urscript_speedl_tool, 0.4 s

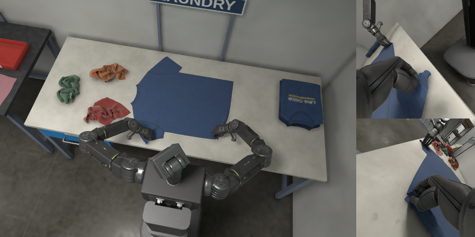R 294 1654 710, 0 100 0, -98 0 18, 0, tips 15 39 100, 19 52 105, 4 51 104, -10 49 103, -23 49 92. L -165 1655 685, 0 100 0, -98 0 18, 0, tips 12 -40 100, 15 -51 104, 3 -51 104, -10 -48 103, -23 -49 92. Base. Camera 2467, 2 89 45, 100 -2 0

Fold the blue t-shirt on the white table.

speedl(in_tool([0.000, 0.001, 0.001, 0.00, 0.00, 0.00]), a=5) # right
rq_move(255) # right
set_thumb([0.000, 0.002, -0.002]) # right
set_index([-0.001, -0.003, -0.001]) # right
set_middle([-0.001, -0.002, 0.000]) # right
set_ring([0.000, -0.003, -0.001]) # right
set_little([0.000, -0.003, 0.000]) # right
speedl(in_tool([0.000, 0.000, 0.000, 0.00, 0.00, 0.00]), a=5) # left
rq_move(255) # left
set_thumb([0.000, -0.004, -0.002]) # left
set_index([0.000, 0.003, 0.000]) # left
set_middle([0.001, 0.004, 0.001]) # left
set_ring([0.000, 0.002, 0.000]) # left
set_little([0.000, 0.002, 0.000]) # left
set_base([0.000, 0.000, 0.000])
